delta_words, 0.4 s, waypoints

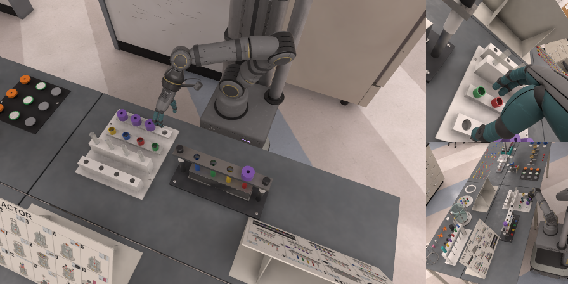R -142 859 595, 0 100 0, -62 0 -78, 61, tips 13 2 105, 20 76 106, 5 76 106. Base. Camera 990, 2 86 50, 100 -2 0

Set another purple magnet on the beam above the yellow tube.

R left 74 down 58 away 28 cw 7 open 1t500500500i500500500m500500500 B500501500
